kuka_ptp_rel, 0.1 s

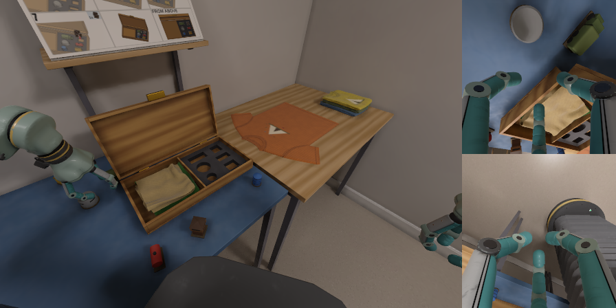R joints 106 70 -89 127 -119 123 45, 361 -333 161, 0 0 -100, -87 50 0, 23, tips 0 -20 147, 17 9 146, -17 9 146. L joints 93 95 -89 116 -120 97 31, 359 499 92, 21 -5 -98, 76 64 13, 56, tips 0 36 147, 31 -18 147, -31 -18 147. Torso joints 260. Base. Head 15 40. Camera 105 23 526, 74 20 -64, 26 -97 0

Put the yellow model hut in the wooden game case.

R: GRIP(23.0)
L: PTP_REL {A1 -0.90, A2 -0.76, A3 0.51, A4 -5.34, A5 0.09, A6 0.44, A7 -3.28}
L: GRIP(55.7)
